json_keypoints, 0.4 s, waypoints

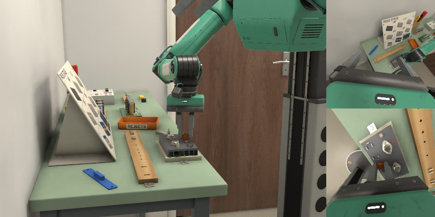R 482 66 60, 0 0 -100, 81 -58 0, 21. L 613 310 422, 45 -61 -65, -80 -60 0, 110. Base. Camera 1066 1077 388, -44 -87 -21, -89 45 -1
{"right": {"points": [481.7, 65.2, 180.0, 465.0, 77.6, 60.0, 498.4, 53.8, 60.0]}, "left": {"points": [558.4, 382.8, 500.0, 560.6, 270.8, 422.1, 664.7, 348.6, 421.6]}, "base": [0.0, 0.0, 0.000]}

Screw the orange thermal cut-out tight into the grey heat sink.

{"right": {"points": [480.4, 65.0, 178.4, 479.3, 84.0, 58.4, 481.6, 46.2, 58.4]}, "left": {"points": [558.0, 383.3, 499.1, 560.4, 270.1, 422.8, 664.7, 347.7, 421.7]}, "base": [-0.1, -0.7, 0.000]}
